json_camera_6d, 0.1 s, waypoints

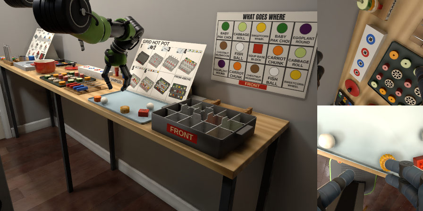R -172 -80 975, -1 94 34, 96 10 -26, 43, tips 0 -31 146, 12 29 147, -12 29 147. L -390 -373 1336, 16 61 77, -37 76 -53, 126, tips 0 75 145, 12 -74 147, -12 -74 147. Base. Camera 369, 1 -94 -35
{"right": {"position": [-0.172, -0.080, 0.975], "rotation": [0.281, -0.321, 0.904, 0.960, 0.099, -0.263], "gripper": 0.043, "thumb": [0.000, -0.031, 0.146], "index": [0.012, 0.029, 0.147], "middle": [-0.012, 0.029, 0.147]}, "left": {"position": [-0.390, -0.373, 1.336], "rotation": [0.916, 0.204, -0.346, -0.370, 0.763, -0.530], "gripper": 0.126, "thumb": [0.000, 0.075, 0.145], "index": [0.012, -0.074, 0.147], "middle": [-0.012, -0.074, 0.147]}, "base": [0.000, 0.000, 0.000]}

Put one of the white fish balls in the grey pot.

{"right": {"position": [-0.209, -0.076, 1.012], "rotation": [0.280, -0.327, 0.903, 0.960, 0.111, -0.258], "gripper": 0.043, "thumb": [0.000, -0.031, 0.146], "index": [0.012, 0.029, 0.147], "middle": [-0.012, 0.029, 0.147]}, "left": {"position": [-0.390, -0.373, 1.336], "rotation": [0.916, 0.200, -0.348, -0.370, 0.757, -0.538], "gripper": 0.126, "thumb": [0.000, 0.075, 0.145], "index": [0.012, -0.074, 0.147], "middle": [-0.012, -0.074, 0.147]}, "base": [0.000, 0.000, 0.000]}
